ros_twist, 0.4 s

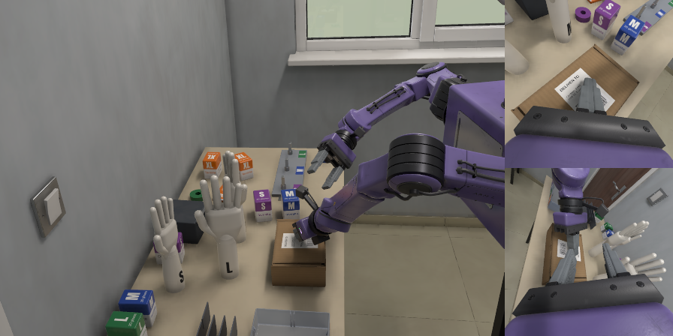R 422 -223 214, 62 70 -35, 61 -15 77, 50. L 493 -157 87, 31 -67 -67, -91 -42 -1, 0. Base. Camera 668 965 896, -5 -88 -47, -99 9 -6

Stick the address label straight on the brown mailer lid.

right_twist: {linear: {x: 0.000, y: 0.000, z: 0.000}, angular: {x: 0.00, y: 0.01, z: 0.00}}
right_gripper: {position: 0.050}
left_twist: {linear: {x: 0.014, y: 0.069, z: 0.015}, angular: {x: 0.00, y: 0.00, z: 0.00}}
left_gripper: {position: 0.000}
cmd_vel: {linear: {x: 0.000, y: 0.000}, angular: {z: 0.000}}
